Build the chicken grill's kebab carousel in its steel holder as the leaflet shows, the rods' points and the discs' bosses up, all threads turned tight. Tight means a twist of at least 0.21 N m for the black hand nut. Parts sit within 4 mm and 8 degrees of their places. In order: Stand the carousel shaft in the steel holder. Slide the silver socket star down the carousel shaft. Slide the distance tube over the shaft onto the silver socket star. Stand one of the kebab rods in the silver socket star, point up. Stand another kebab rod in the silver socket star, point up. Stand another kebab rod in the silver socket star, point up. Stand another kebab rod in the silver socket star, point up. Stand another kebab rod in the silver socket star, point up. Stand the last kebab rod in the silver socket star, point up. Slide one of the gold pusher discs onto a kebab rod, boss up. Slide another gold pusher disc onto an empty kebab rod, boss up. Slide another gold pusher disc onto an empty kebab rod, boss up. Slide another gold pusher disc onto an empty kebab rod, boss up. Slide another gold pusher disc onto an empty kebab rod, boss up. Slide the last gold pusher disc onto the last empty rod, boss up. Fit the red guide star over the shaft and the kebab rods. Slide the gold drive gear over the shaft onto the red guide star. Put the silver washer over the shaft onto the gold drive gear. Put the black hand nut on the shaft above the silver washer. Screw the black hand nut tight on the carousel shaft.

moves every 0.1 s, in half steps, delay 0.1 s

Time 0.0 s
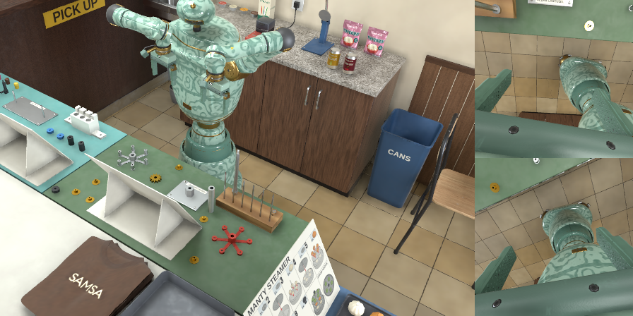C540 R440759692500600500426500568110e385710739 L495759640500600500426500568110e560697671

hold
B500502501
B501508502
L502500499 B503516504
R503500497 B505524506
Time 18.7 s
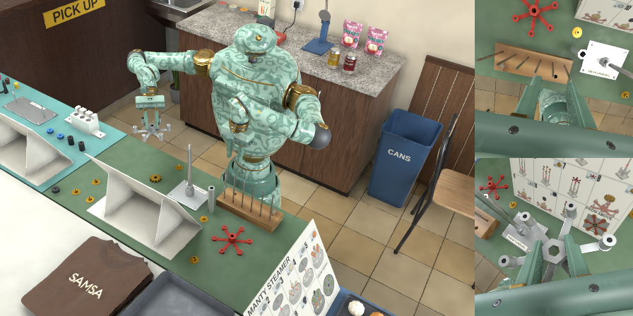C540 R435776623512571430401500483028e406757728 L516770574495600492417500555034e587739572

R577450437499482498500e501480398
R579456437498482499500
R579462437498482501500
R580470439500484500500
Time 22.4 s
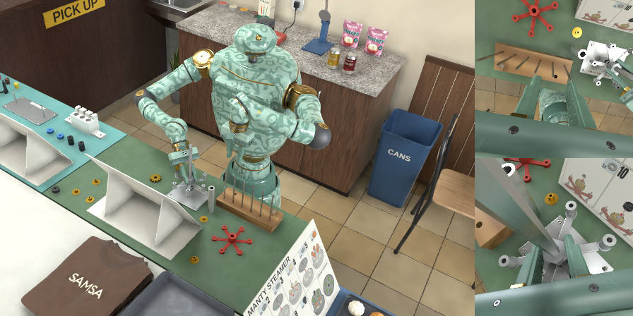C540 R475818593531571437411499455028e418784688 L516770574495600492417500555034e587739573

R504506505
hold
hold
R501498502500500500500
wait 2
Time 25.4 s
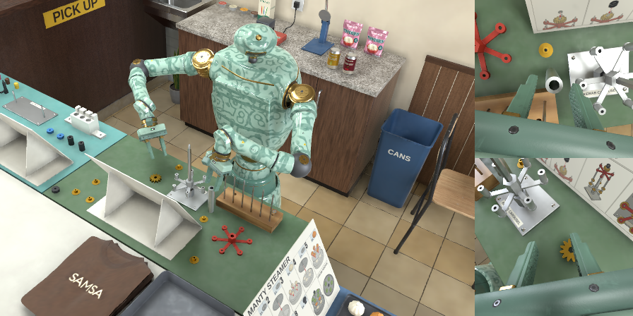C540 R440811622531571437411499455044e408769727 L496808577479597485441500580045e576776576

L500522500
L501506502
L501502502
hold
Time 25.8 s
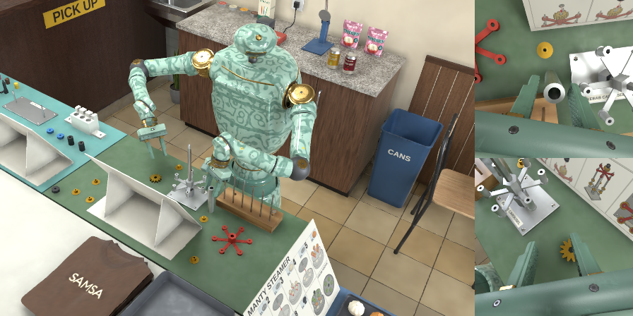C540 R440811622531571437411499455044e408769727 L495814577479597485441499580040e576782578

hold
L500498500500500500460
hold
hold
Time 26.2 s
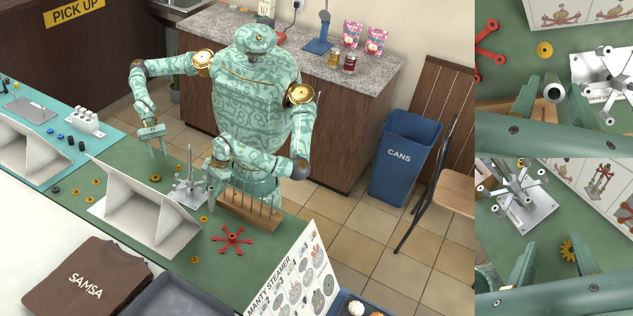C540 R440811622531571437411499455044e408769727 L495814577479597485441499580040e576782578

hold
hold
hold
L497458505500502500500
L492418509500506500500
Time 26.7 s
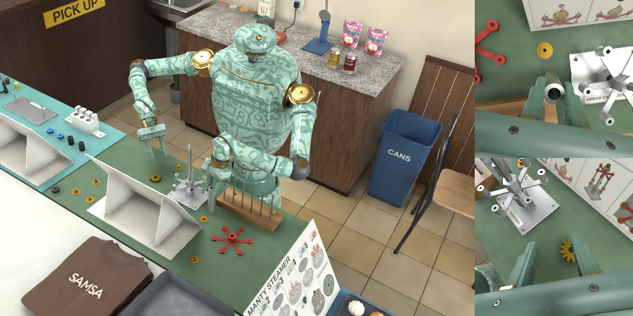C540 R440811622531571437411499455044e408769727 L495814577479597485441499580023e576782578

L486398510500508500500
L481398514500508500500
L477398515500508500500e466428489
L476398518500508500500e463428494
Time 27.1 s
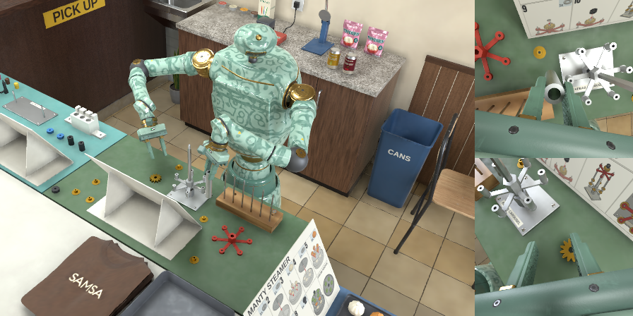C540 R440811622531571437411499455044e408769727 L492793579478597486445500584023e572768574

L473400521500508500500e462426499
L471400521500508500500
L469404522501506502500
L467404522501506502500
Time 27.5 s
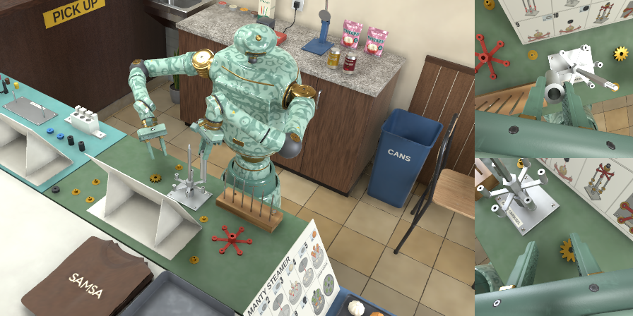C540 R440811622531571437411499455044e408769727 L486772583478597487450500587023e563752574

L468406524500506500500
L466404527498506501500e456432528
L467406529499506502500e457436532
L469412528501506502500
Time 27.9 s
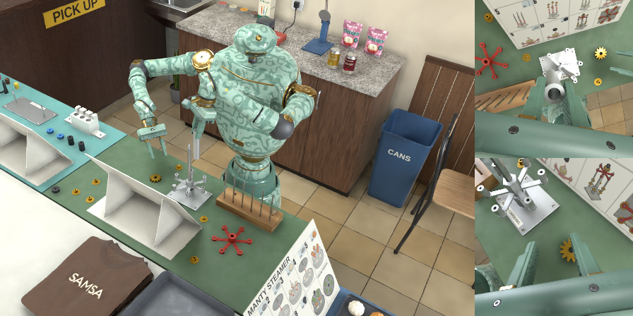C540 R440811622531571437411499455044e408769727 L479752588477597488454500589023e555735579

L480446518
L494480508
hold
hold
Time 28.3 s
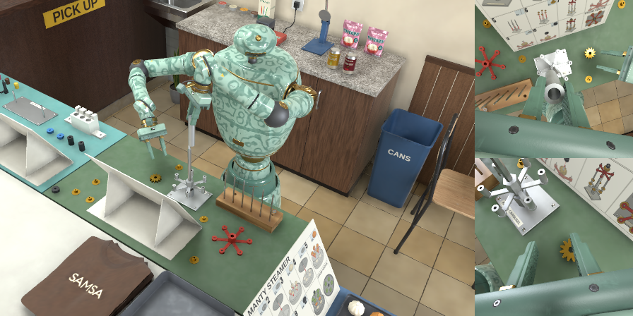C540 R440811622531571437411499455044e408769727 L476743591477597489455500590023e550726584

L489506520499500498500
L480514537
L484516530
L495516512502500499500
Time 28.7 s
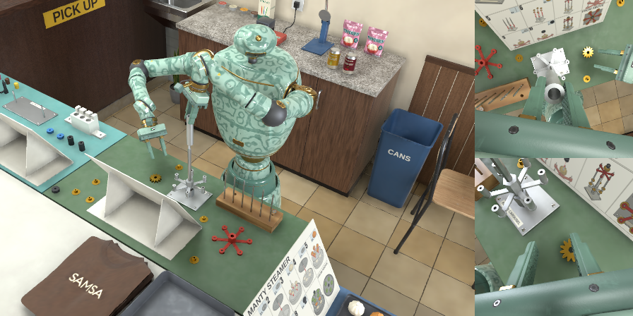C540 R440811622531571437411499455044e408769727 L473745596478597488455501590023e548726585

L502524499
L502532499
L501538502
L501534502e500530492
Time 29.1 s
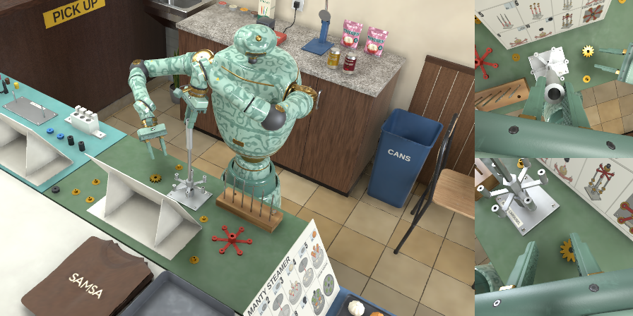C540 R440811622531571437411499455044e408769727 L473751596478597489455500589023e547729584

L502522499e498526494
hold
hold
hold
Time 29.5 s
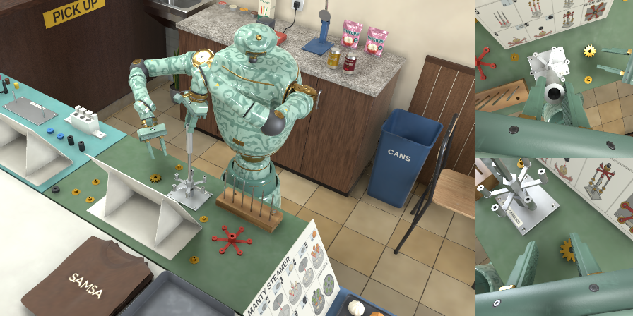C540 R440811622531571437411499455044e408769727 L473755596478597489455500589023e547734583

L501542502
L501586502
L501608502e504586486
L502606501e504586493
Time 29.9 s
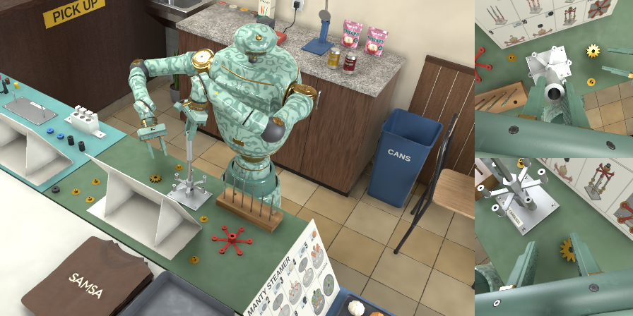C540 R440811622531571437411499455044e408769727 L473767596478597489455500590023e548741581

L503604503499500498500e507584496
L502600501e507582502
L501578502
R500498500 L500548500
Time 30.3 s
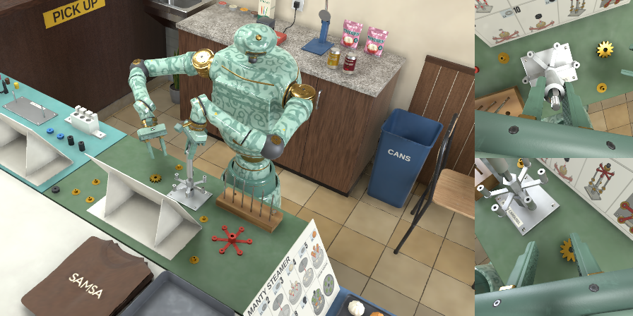C540 R440811622531571437411499455044e408769727 L473789597478597489455500590023e549759580

L502522501
hold
hold
hold
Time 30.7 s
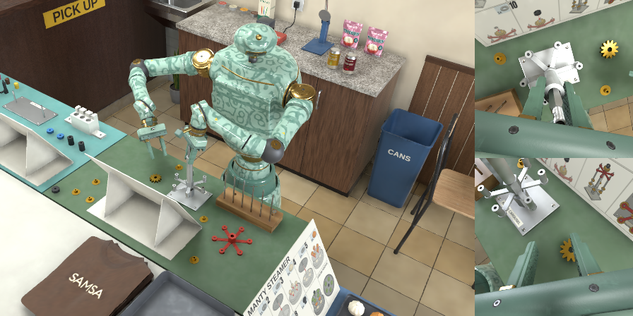C540 R440811622531571437411499455044e408769727 L473793597478597489456500590023e550764581

L500498500500500500500
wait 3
L501500502500500500519
hold
hold
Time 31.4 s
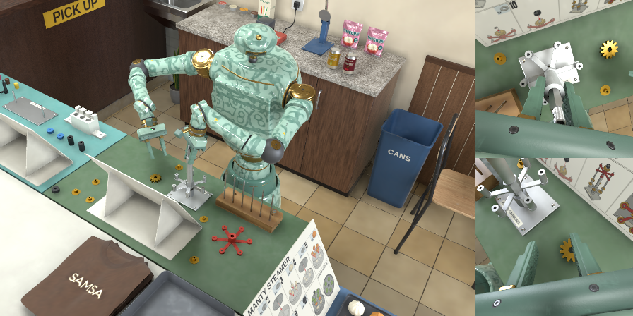C540 R440811622531571437411499455044e408769727 L473793597478597489456500590039e550764581

L502498499
L502486499
L500460500
L500430500
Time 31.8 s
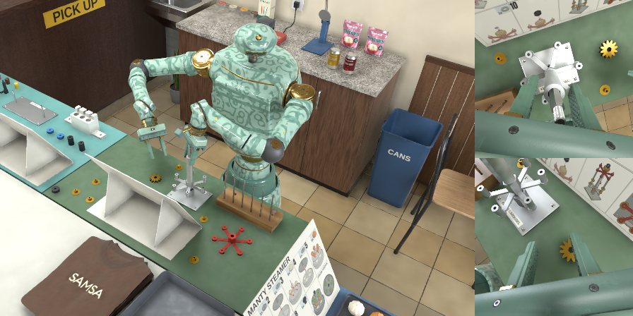C540 R440811622531571437411499455044e408769727 L473791597478597489456500590042e550763581

L501402502
L504390499e494416502
L514386490e505418503
L528396475e522426498
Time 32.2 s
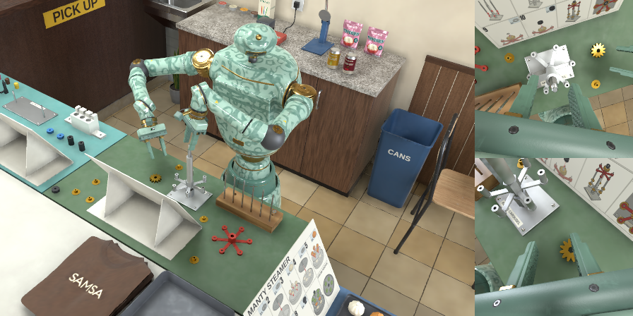C540 R440811622531571437411499455044e408769727 L473771596478597489455500590042e549748580

L549412454e545440489
L566432441e559462482
L578450433
L587466434
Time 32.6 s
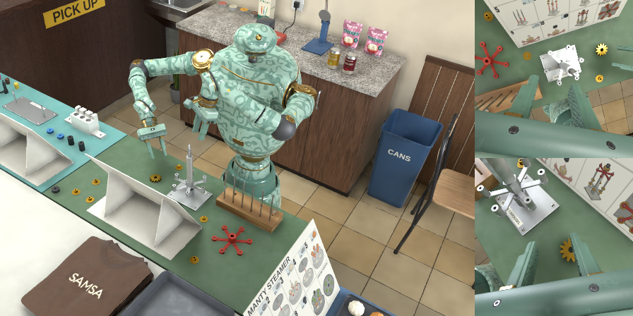C540 R440811622531571437411499455044e408769727 L484754586478597489456500590042e557735578

L594476438500500500500e599482483
L600482443e598490487
L606486450e605492494
R516494497500500500496 L608492462e607490501
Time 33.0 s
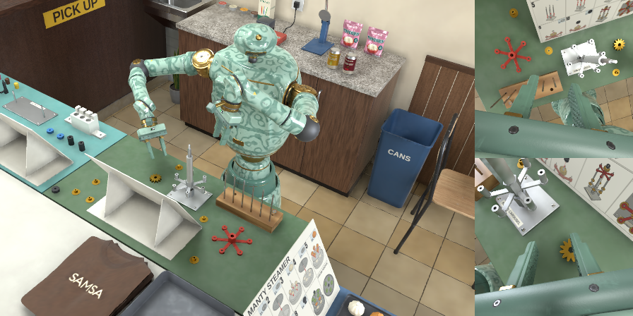C540 R440811622531571437411499455044e408769727 L504749573477597489456500590042e576732574

R552484491502500499500 L613494473e609496507
R585474483505500503496 L598494485e590504509
R598470477507500504500 L557498494
R596470473507500504496
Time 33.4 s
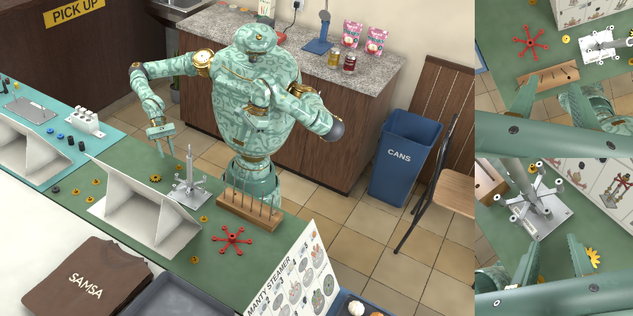C540 R453807619531573439411500455036e407770722 L525747567477597489455500589042e597732575

R590470471510500505500 L498502501
R591470469512500507495
R592468464513500509500
R589472461515500508496
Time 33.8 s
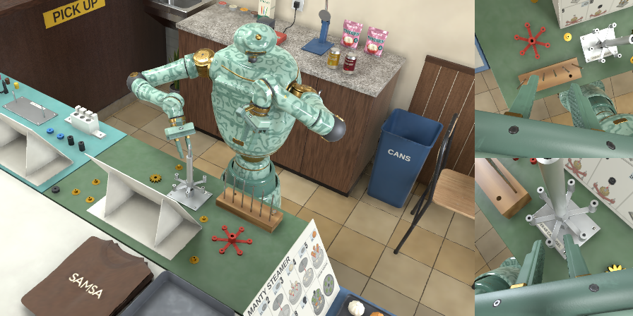C540 R472801613528579445411500455027e409770700 L525747567478597489455500590042e599732575

R585472458517500509500
R582474453520500511500
R581474449522500512500
R578476446525502513500
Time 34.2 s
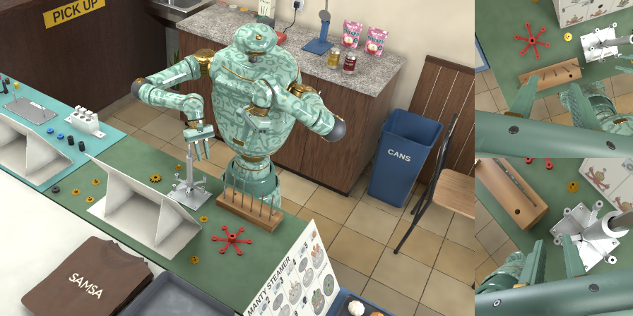C540 R490796603522587457411500455023e419762673 L525748567478597489455500589042e599732575

R572478441525502513500
R566482434527500515500
R557486427529500514500
R546490436525500513500
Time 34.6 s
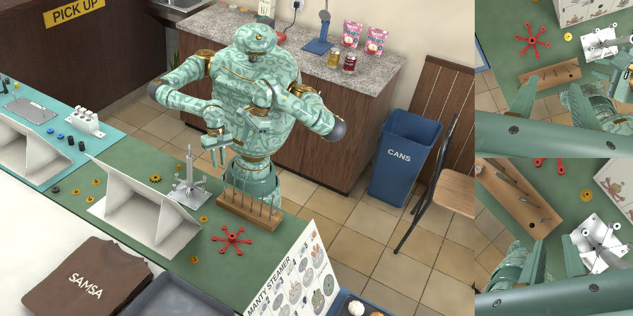C540 R503792591513595473410500455023e440749651 L525748567478597489455500589042e599732575

R525494465
R506498492502500501500
R496498501
hold
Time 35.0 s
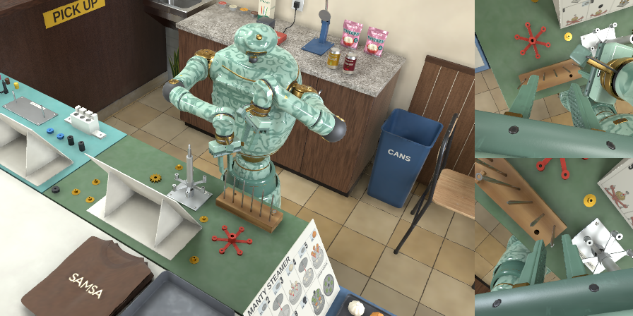C540 R509791583508599485410500456023e456744643 L525748567478597489455500590042e599732575

hold
R506514507498500499500
R508530514495500497500
R504542513
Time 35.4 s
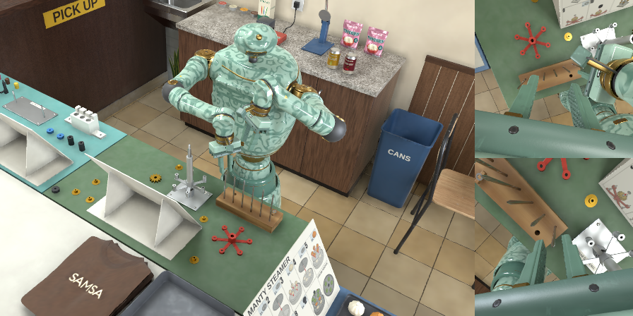C540 R510792583508598484410500456023e455745643 L525748567478597489455500590042e599732575

R502544506498498499495
R502534501
R500520500
R501508502
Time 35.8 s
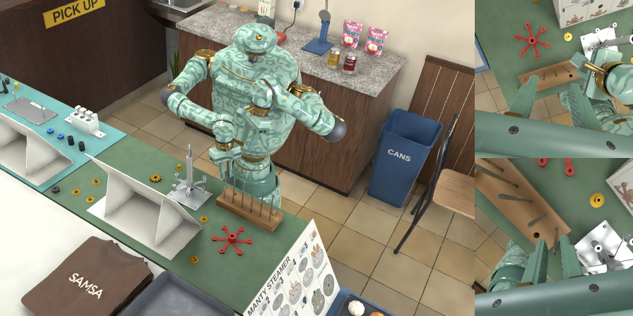C540 R510801584509598482411500455018e453751644 L525748567478597489455500590042e599732575

hold
hold
R500498500500500500482
hold
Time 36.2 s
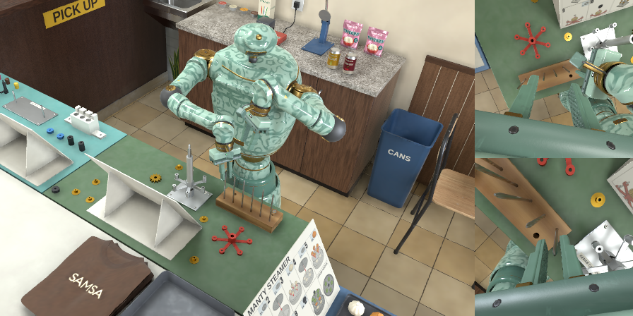C540 R510802584510598482411500455018e453752644 L525748567478597489455500590042e599732575

hold
hold
R501500502
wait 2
R498466501
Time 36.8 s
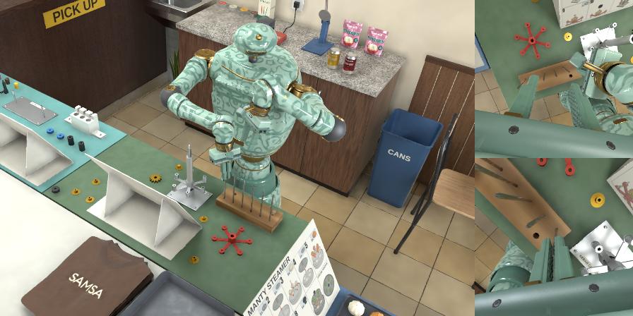C540 R510802584509598482411500455005e453752644 L525748567478597489455500590042e599732575

R494432500
R474414497501502502500
R450416492
R427430493502500501500
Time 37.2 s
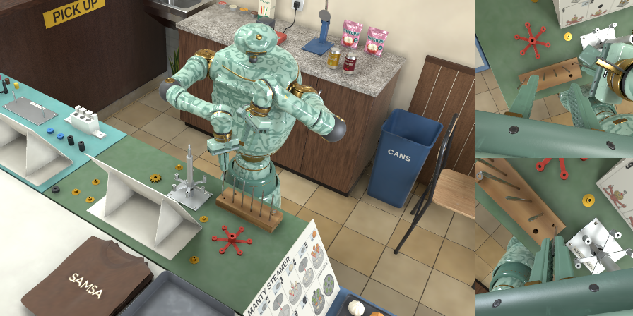C540 R507788584509598482410500455005e452744645 L525748567478597489455500590042e599732575

R409448496
R399464499502500501500
R395474504
R396484508e447506532
